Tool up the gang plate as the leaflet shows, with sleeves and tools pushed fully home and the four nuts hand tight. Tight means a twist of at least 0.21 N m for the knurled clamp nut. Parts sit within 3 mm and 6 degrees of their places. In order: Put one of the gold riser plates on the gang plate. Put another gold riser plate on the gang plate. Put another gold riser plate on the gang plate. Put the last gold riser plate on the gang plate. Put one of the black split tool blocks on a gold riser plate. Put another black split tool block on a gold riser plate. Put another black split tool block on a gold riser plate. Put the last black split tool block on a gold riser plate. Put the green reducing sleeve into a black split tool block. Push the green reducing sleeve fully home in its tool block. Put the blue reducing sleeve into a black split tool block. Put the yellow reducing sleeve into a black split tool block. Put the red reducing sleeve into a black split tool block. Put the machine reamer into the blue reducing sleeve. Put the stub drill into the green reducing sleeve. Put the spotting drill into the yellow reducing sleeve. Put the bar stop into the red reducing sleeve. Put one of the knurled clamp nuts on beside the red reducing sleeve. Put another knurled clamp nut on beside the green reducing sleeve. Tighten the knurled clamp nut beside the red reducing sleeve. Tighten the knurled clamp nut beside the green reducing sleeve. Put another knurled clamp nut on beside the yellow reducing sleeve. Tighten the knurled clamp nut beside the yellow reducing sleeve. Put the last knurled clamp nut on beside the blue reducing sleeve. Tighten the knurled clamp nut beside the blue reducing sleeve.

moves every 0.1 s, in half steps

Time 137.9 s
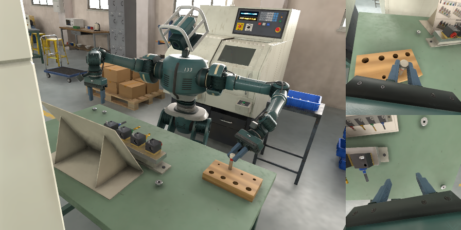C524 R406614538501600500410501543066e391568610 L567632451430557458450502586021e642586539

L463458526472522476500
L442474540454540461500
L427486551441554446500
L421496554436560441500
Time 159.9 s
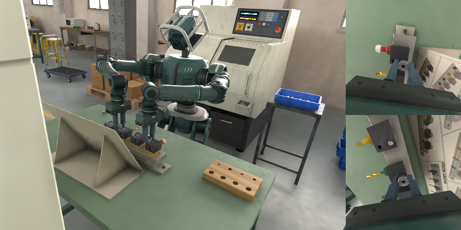C524 R443627494501600498427500432026e413570563 L481626468499600500427499431027e551579495

R499502504502618498500e504484501 L500502500498614500500
R499502504502616498500 L500502500498614500500
R501502504502616498500 L500502500500614500500
R501502504502616500500 L500502500500614500500
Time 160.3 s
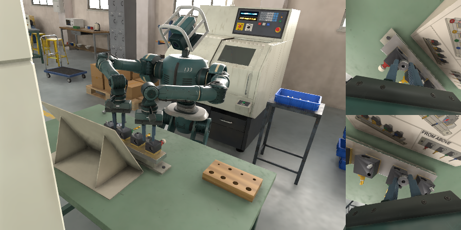C524 R443627494501600498401501512026e413567563 L481627468499600500401499511027e551579495

R501502504500616498500 L500502500500614500500
R501502504500614498500 L500502500500614500500
R501502504502616498500 L500502500498614500500
R501502504502618498500e506484501 L500502500498614500500
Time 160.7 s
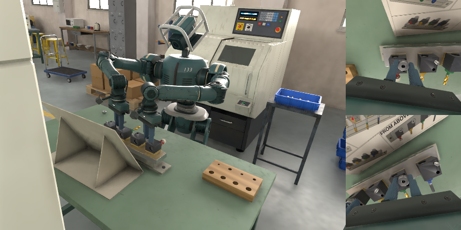C524 R443627494500600498436502577026e414565563 L481627468499600500436500577027e551580495

R501502504500616498500 L502502500500614500500
R501502504500616498500 L502502500500614500500
R499502504500616498500 L502502500498614500500
R499502504500614498500 L500502500498612500500
